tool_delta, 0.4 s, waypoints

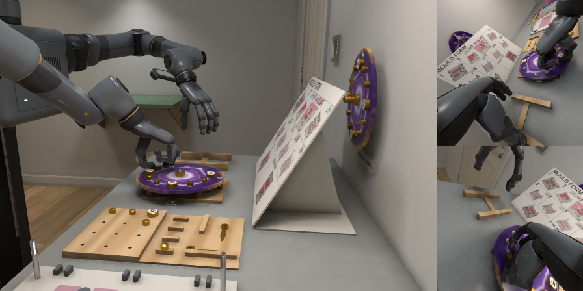R -150 283 872, 1 100 -1, 95 0 31, 9, tips 17 29 108, 26 64 109, 6 43 72, -13 40 65. L -71 212 1061, -1 100 0, -68 0 74, 82, tips 17 3 124, 28 -96 124, 6 -96 125, -17 -96 121. Base. Camera 313, 0 25 97, 100 0 0

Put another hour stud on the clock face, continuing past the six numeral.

R500500496500500500501t500500500i500500500m500501502r500500502 Lt500499500i500500500m500500500r500500500
